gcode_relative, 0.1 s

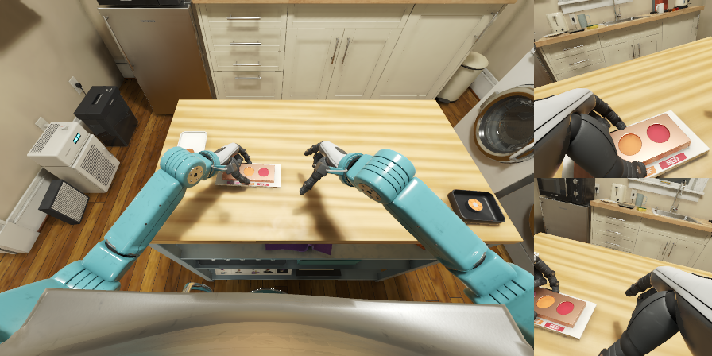R 437 -86 96, 7 49 -87, 99 -15 0, 72, tips 16 -12 123, 15 106 124, 6 44 74. L 480 70 28, 0 -51 -86, -100 -1 0, 33, tips 14 -12 124, 15 -77 125, 6 -45 63. Camera 122 2 556, 53 2 -85, 3 -100 0

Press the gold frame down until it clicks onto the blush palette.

T1 G91 G1 X0.0 Y0.0 Z0.0 A0.0 B0.0 C0.0 S71.7
T2 G91 G1 X0.0 Y0.0 Z0.0 A0.0 B0.0 C0.0 S18.4
